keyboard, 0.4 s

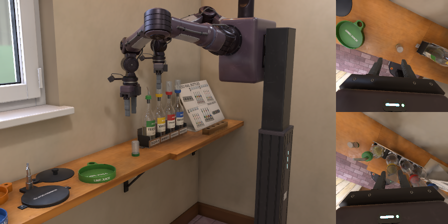R -47 203 1713, 0 100 0, 3 0 100, 35. L -163 283 1434, 0 100 0, 31 0 95, 54. Base. Camera 496, 0 19 98, 100 0 0

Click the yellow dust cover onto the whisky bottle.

R> a1 r2 x35 L> a1
